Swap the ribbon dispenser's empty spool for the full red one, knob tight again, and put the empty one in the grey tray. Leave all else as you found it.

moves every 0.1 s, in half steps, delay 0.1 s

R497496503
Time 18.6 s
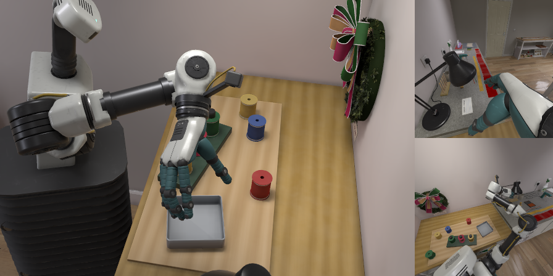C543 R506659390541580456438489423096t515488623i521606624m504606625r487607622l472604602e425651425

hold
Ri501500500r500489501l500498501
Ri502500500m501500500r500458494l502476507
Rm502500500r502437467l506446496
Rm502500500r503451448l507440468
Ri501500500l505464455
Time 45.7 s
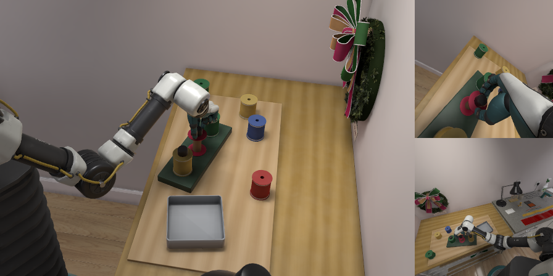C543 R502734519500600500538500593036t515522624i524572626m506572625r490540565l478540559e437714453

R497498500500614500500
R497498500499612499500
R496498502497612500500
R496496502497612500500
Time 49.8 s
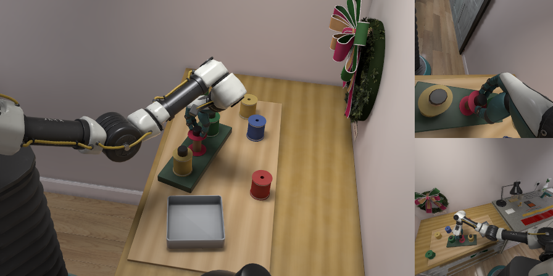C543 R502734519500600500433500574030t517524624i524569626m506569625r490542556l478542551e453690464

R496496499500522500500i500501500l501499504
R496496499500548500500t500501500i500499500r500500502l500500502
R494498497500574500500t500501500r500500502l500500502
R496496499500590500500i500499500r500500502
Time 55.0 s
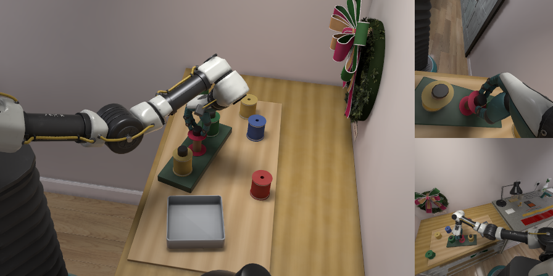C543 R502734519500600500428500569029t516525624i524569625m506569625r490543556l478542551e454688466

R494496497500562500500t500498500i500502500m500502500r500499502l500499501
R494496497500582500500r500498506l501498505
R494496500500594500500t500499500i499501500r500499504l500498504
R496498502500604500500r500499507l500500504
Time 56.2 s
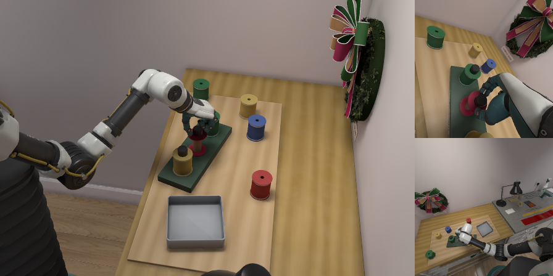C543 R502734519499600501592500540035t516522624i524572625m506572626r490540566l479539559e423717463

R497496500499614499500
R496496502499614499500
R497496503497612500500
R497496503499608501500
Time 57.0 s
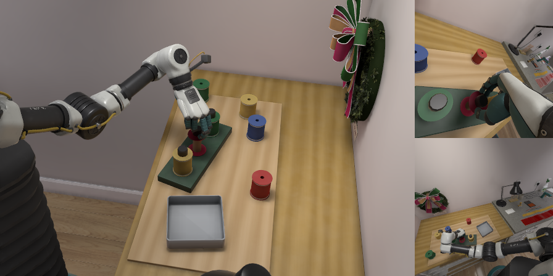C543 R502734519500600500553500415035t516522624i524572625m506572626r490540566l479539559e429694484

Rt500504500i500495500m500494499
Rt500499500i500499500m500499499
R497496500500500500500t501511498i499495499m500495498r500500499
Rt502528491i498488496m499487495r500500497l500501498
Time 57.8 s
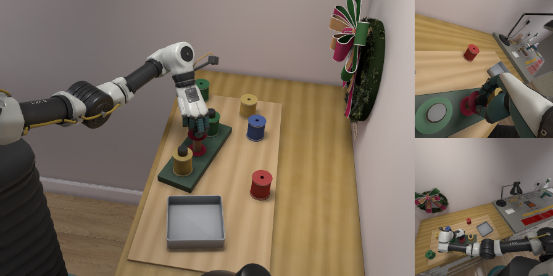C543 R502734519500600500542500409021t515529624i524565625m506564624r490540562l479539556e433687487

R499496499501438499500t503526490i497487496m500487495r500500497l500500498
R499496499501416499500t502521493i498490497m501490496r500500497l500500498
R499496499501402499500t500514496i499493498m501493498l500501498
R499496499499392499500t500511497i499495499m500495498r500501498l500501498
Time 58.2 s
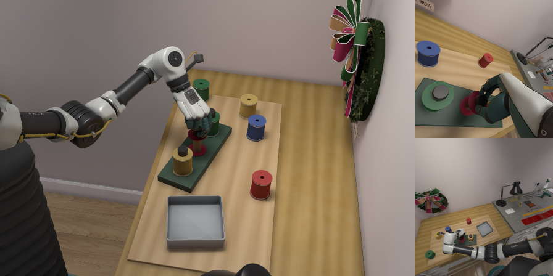C543 R502734519499600501577501436022t516528624i523565625m506564625r490540559l479540553e426699482

R497496500499388499500t499510498i500496499m500496499
R497496500499386499500t499509498r500501499l500501499
R497496500501386499500t500512497i499494499m500495498r499501499l500501499
R497496500501386499500t500515496i499494498m500494497
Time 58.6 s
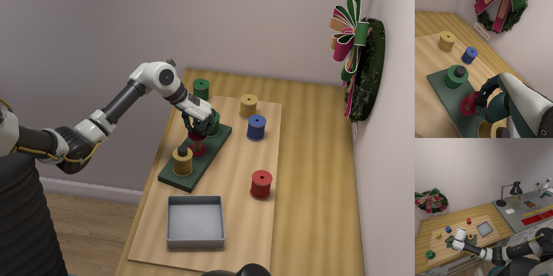C543 R502734519499600500600501507023t515526624i524565625m506564625r490541557l478541552e419712472

R497496500500388500500t500516495i499493498m500493497r500501499
R497496500500386500500t500517495i499492498r500502499
R497496500500386500500t500520494i499491497m500491497
R497496500500386500500t501521493i498490497
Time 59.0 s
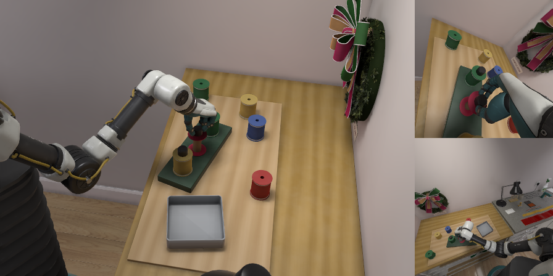C543 R502734519500600500566500575022t516527624i524565625m506564625r490543556l478542551e426717459

R497496500500386500500
R497496500499386501500t500520494
R497496500500388503500
R497496500500394503500
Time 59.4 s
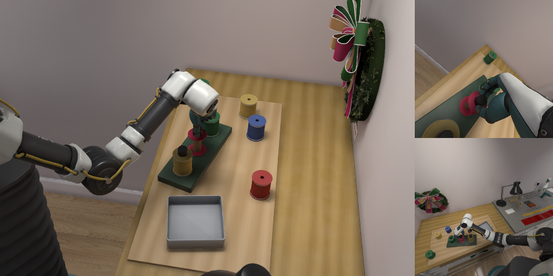C543 R502734519501600499495501600022t516527624i523565625m506564625r490543556l478542551e441710453

R499496499500402503500t500514496i499493498m500494497
R499494499499414501500t500505499i500498499m500498499
R497494500499430501500t500499500i500501500m500501500
R496496499500460500500t499496500i500502500m500503500
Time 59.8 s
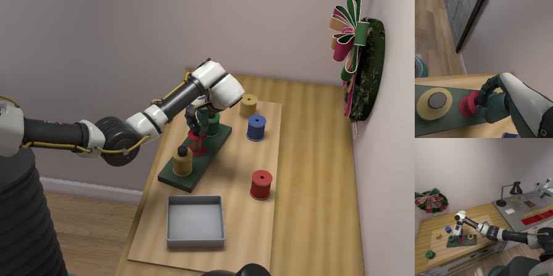C543 R502734519500600500441500581023t517527624i524566625m506565625r490543556l478542551e452694462

R496496499500488500500t498495500i500504500m500505500
R496496496499522501500t498495500i500505500m500506500r500498503l500498504
R496496496499548501500t499498500i500503500r500499503l500499503
R493498496497572500500r500498506l501498506
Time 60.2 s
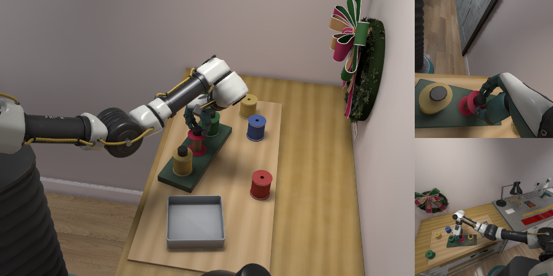C543 R503734519500600500435500576034t515521624i524571625m506570625r490542558l478540553e453690464

R493496499500588500500r500499504l501499504
R494496500500600500500l500500503
R497496500500608500500m500501500r500500502l500500502
R497496503500612500500r500500502
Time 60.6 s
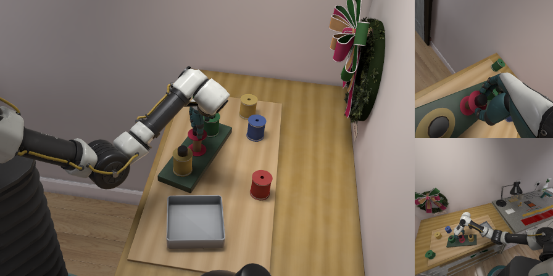C543 R502734518500600500490500600035t515522624i524572625m506572625r490541562l478539558e446706454

R497496503501614499500r500500502
R496496502500612500500r500500502l501500501
R496498502500612500500
R497496500500612500500
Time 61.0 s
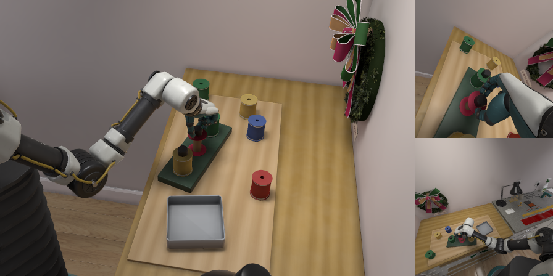C543 R502734519499600500562500578036t515522624i524572625m506572625r490541565l479539559e431716456

R497498500499614499500
R499496501497614500500
R497498503497612500500
R497496503497614500500
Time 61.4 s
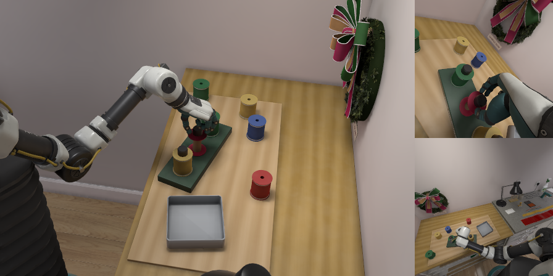C543 R502734519499600501599500512036t515522624i524572625m506572625r490541565l479539560e420715467

R496496502497614500500
R496494502497610500500
R497496500499606501500
R497496500500596500500
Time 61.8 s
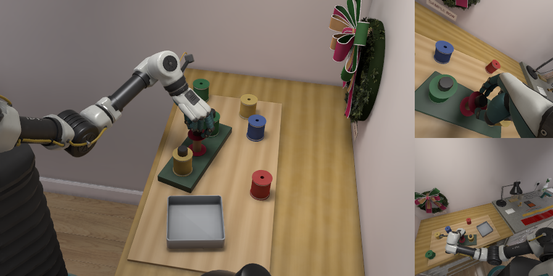C543 R502734519500600500580500440036t515522624i524572625m506572625r490541565l479539560e423705479

R499494499500580500500
R497494497499554499500t500505500i500496500m500496500
R496494499500528500500
Ri500496500m500496500
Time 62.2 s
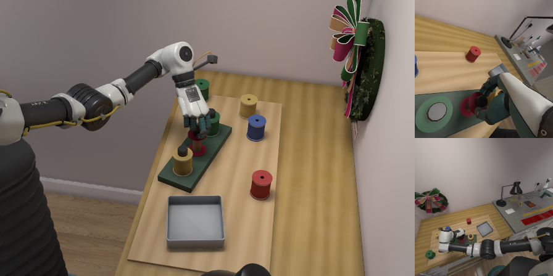C543 R502734519500600500545500411033t515523624i524571625m506571625r490541565l479539560e432689486

R497496500t500499500i500496500m500496500
Rt500503500i500499500m500499500
Rt501517495i499493498m500494497r500500498l500500498
Rt503534487i498485495m499486494r500500497
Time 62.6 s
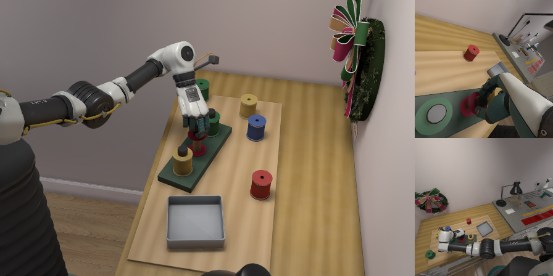C543 R502734519500600500542500409026t515526624i524566625m506567625r490541565l479539560e433687487

R497496500500496500500t505540481i498481493m499482492r500500497l501500497
R499496499500476500500t504538482r500500497
R497496497501448499500t504537483r500500497l501500497
R497496497501422499500t504533486i497484495m500485494r500500497
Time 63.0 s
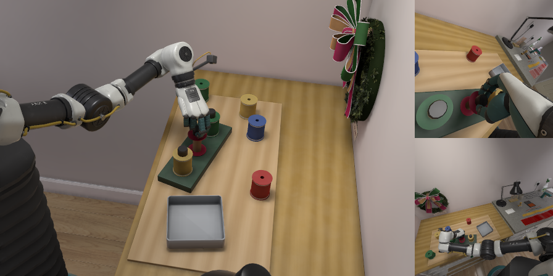C543 R502734519499600500551500414020t515529624i525564625m505565624r490541561l479539556e432689486

R497496497499404499500t503527490i497488496m500488496r500500497l500500498
R499496499499392499500t502522492i497490497m500491497r500501497l500500498
R499496499499386499500t502518495i498492498m501493498l500501498
R499496499501380499500t501514496i499494498m501495498l500501498
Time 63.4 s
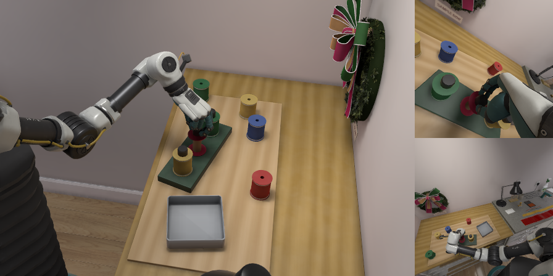C543 R502734519499600500593501463021t516528624i523564625m505565624r490541558l479539553e422706478

R499496499501380499500t500513497r499501498
R499496499501378499500t500512497i499495499m500496499l500501499
R500496500500376500500t500514496i499494498m500495498r499501499
R500496500500378500500t500519495i499492498m500493498l500501499
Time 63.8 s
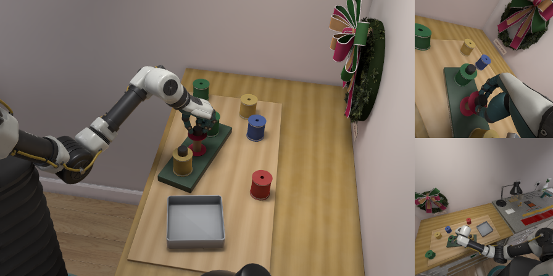C543 R502734519500600500590500543023t516528624i524565625m506565625r490542556l478541551e421716466

R499496501500378500500t500519494i499491497m500492497r500501500
R499496501503378500500t500521493
R499496501501380501500t500520494
R499496501501392501500i498492498
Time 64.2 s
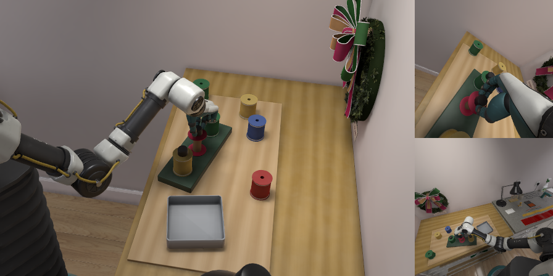C543 R502734519501600499530501596022t516528624i524565625m507565624r490543556l478542551e434715455

R499494501501414501500t500519494
R497492500501446501500
R497490500501474501500
R497490500
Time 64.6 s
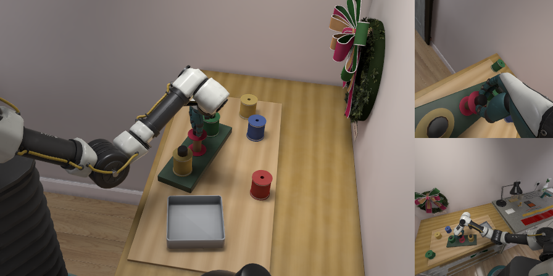C543 R502734519501600500479500598022t516528624i524565625m507565625r490543556l478542551e446706454

Rt500518495m499493498
hold
hold
R499484501500510500500t501516495i499492498
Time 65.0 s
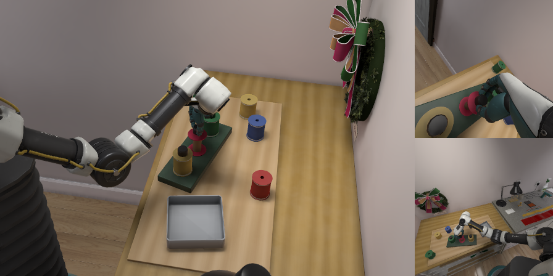C543 R502733519500600500477500597022t515529624i524565625m506566625r490543556l478542551e446705455

R500472500500518500500t501515496
R514466494500526500500t501514496
R533474482500530500500i499493498m500493497
R558488470500534500500t501513496
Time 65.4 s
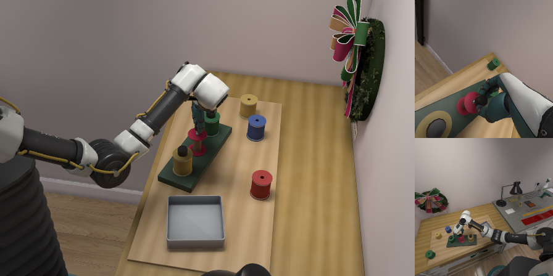C543 R504729518500600500490500600022t515529624i524565625m506566625r490543556l478542551e446705454

R574510462500534500500m501494497
R572542464500536500500
R557572471500536500500t501516496i498492498m500493498
R538592480500536500500t502519494i498491497m499491497
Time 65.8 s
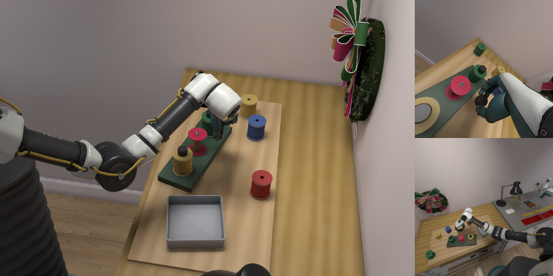C543 R517731512500600500511500599022t515528624i524565625m507566625r490543556l478542551e451703450

R526596486499534499500t502520494i498490497
R517588491500530497500t502519494
R510574493500528497500
R504548496501526499500
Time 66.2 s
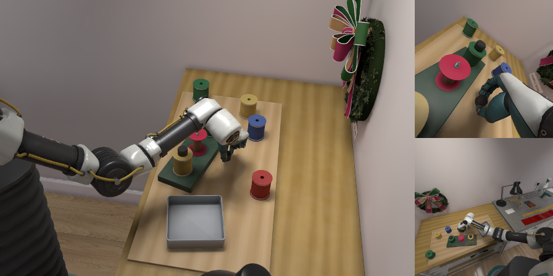C543 R524751509500600500536500593022t515529624i523565625m506566625r490543556l478542551e448706448

R499528499500520500500t501514496i499493498m500493498
R496510502500512500500t500505499i500498499m500498499
R496502502499506499500t500499500i500501500m500501500
Rt500497500i500503500m500503500
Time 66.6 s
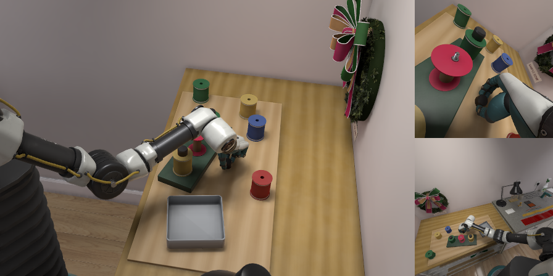C543 R525757508499600500547500588023t515528624i524566625m505567625r490543556l478542551e445709448

Rt500495500i500505500m500505500
Rt500491500i500509500m500509500r500498503l500499503
Rt500493500i500507500m501506500r500498506
R496496499r500498506l501498506
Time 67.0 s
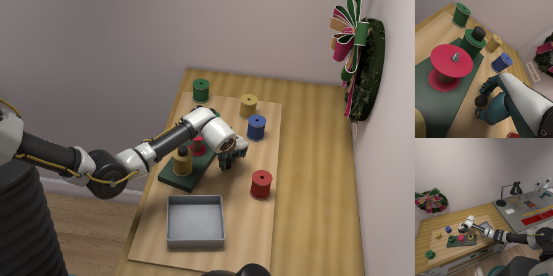C543 R525757508500600500548500588038t515521624i524573625m506574625r490542558l478541552e445709448

Rr500500502l501499503
Rr500500502
R497490500500504500500t501497500i500503500m500503500r500500502l500500502
R497480500500510500500
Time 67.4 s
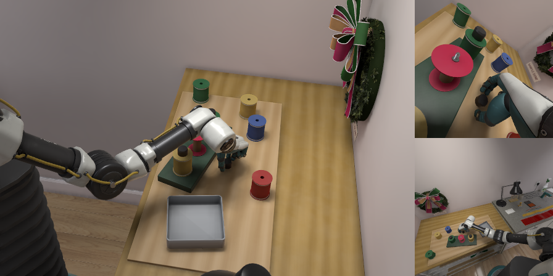C543 R525757508500600500548500588042t515518624i524576625m506575625r490541563l479539556e445709448

R496466502503516503500r500500502
R494452500506522508500t500499500r500500502l500500502
R491448497512522514500
R489452498516518521500l501500501
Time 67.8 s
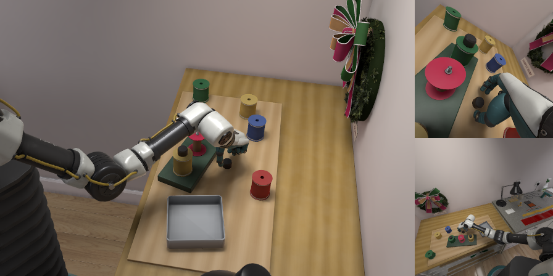C543 R524751508496600503558500582048t515516624i524578625m506578625r490541565l478539559e444710448

R484464499519512526500
R483468501522510529500
R479476499525510529500
R476480499526510527500
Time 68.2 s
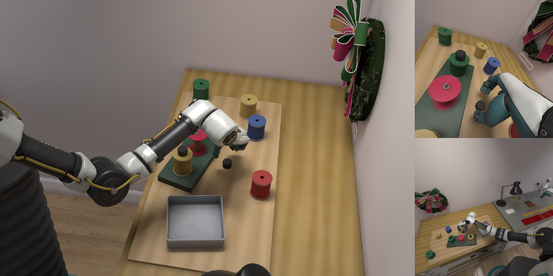C543 R521744509480596517565500576048t515516624i524578625m506578625r490541566l479539559e447709443

R472486501525510526500
R470488502525510526500
R469494501525508526500
R469496501525508526500
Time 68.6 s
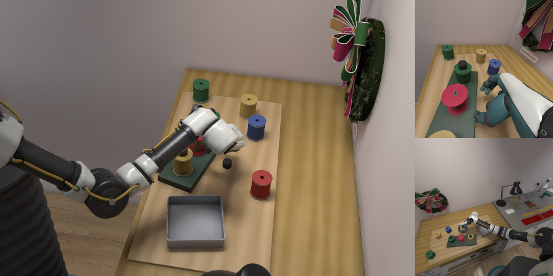C543 R516742510465587535570499571048t515516624i524578625m506578625r490541566l479539559e447710436

R469498501523508525500
R473498502519508521500
R480498501513506512500
hold
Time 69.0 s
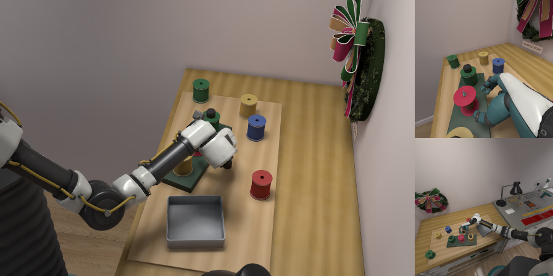C543 R510741511455574549574500567048t515516624i524578625m506578625r490541566l479539559e446712428

R494498500501500501500
hold
hold
R490502507
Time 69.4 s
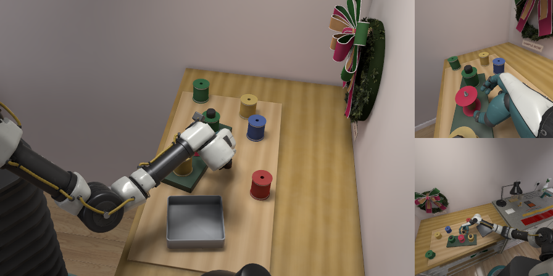C543 R509741511454573551574500567048t515516624i524578625m506578625r490541566l479539559e445713427

R482510516
R473518526
R469522531
R470520529
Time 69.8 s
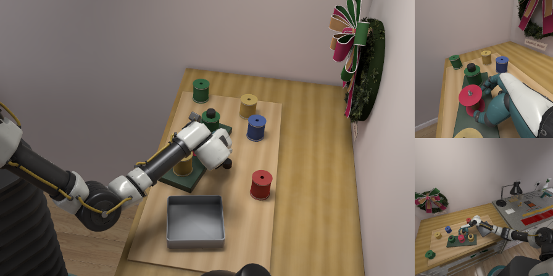C543 R506744514454573551574500567048t515516624i524578625m506578625r490541566l479539559e443714429

R475516523t500506500i500494500m500494500
R485508513t500512500i500488500m500488500
Rt500511500i500489500m500488500
Rt500510500i500489500m500489500
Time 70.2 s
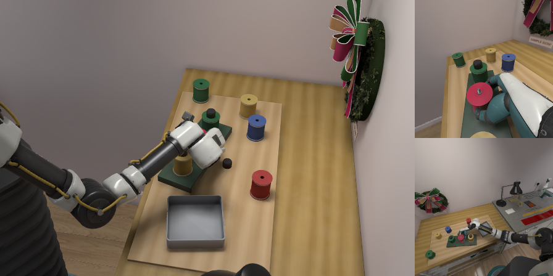C543 R502748518454573550574500567031t515524624i524570625m506570625r490541566l479539559e440717433

Rt500502500i500496500m500495500
Rt500498500m500499500
Rt500503499m500499499r500500499l500500499
Rt500503499r500500497l500500498
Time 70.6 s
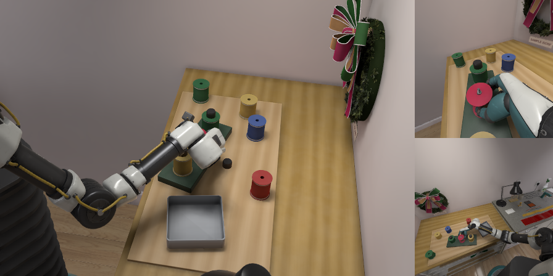C543 R503748518454573551574500567023t515527624i524564625m507564626r490541566l479539559e440717433

Rt500504499i500498499m500497499l500500497
Rr500500497
R497490500l500501498
R497478500i499499500r500501498
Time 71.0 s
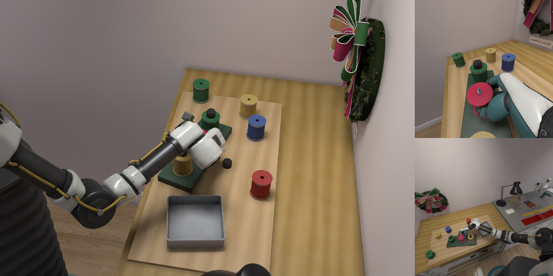C543 R503748518454573551574500567021t515528624i524564625m507564625r490540562l479539556e440717433

R499458499
R499438499
R497422500
R497416500
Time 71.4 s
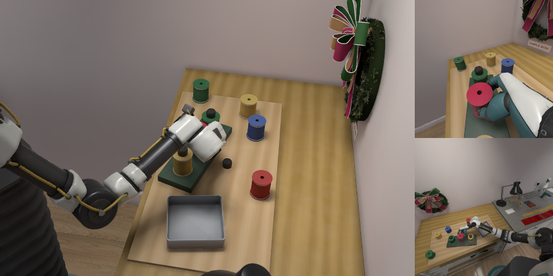C543 R503739518454573551574500567021t515528624i523564625m507564625r490541561l478540555e441716432

R497416497500502500500
R497418492500504500500
R496430475500512500500
R498448452500524500500
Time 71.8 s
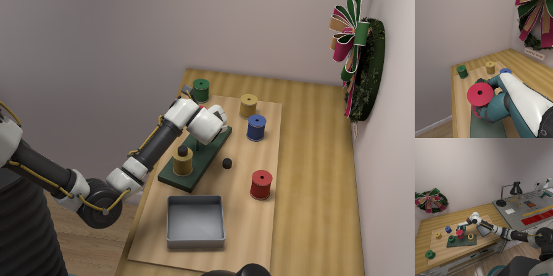C543 R503724517456573551576500565021t515528624i523564625m507564625r490541561l478540555e444714431

R498470435501534501500
R497482427501540501500
R497490424500540500500
R497494424500540500500
